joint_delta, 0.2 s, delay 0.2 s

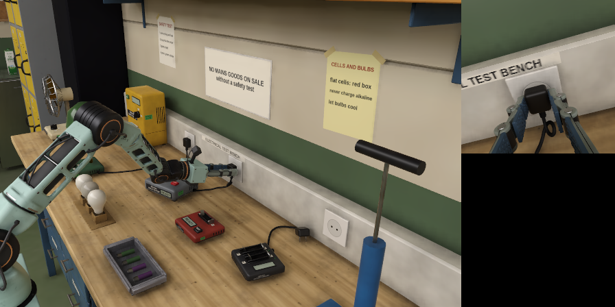R joints -8 49 20 93 34 -46 145, 803 200 88, 97 0 -24, 0 -100 0, 35. Torso joints 284. Camera 51 -917 697, 52 77 -37, 83 -56 0

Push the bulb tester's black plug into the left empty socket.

R501498501506498497502512
